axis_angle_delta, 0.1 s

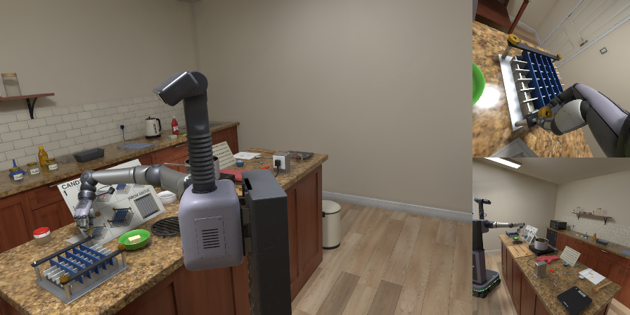R 522 -369 111, 1 0 -100, 17 98 0, 10, tips 13 22 104, 13 52 105, 5 38 53, -8 36 47. Base. Camera 25 824 657, -8 -96 -26, -99 10 -8

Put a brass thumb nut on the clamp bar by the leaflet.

position: -0.1 -0.7 -0.4; rotation: 0.04 -0.47 -0.88 1.0; gripper: 0.0; thumb: 0.1 1.4 -0.4; index: 0.2 -1.3 -0.4; middle: 0.0 0.0 0.0; ring: 0.0 0.0 0.0
base: 0.0 0.0 0.0
